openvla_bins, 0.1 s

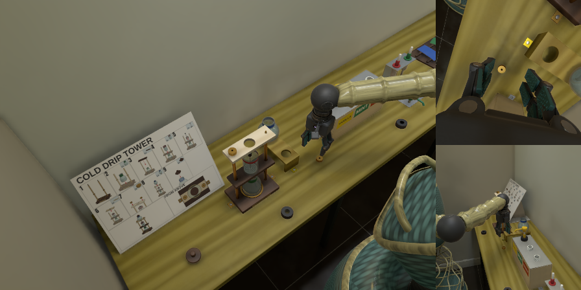R 358 -3 1263, 10 63 77, -75 -46 48, 62. Camera 1885, -10 -63 -77

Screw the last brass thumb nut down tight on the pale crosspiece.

135 134 138 128 128 128 141
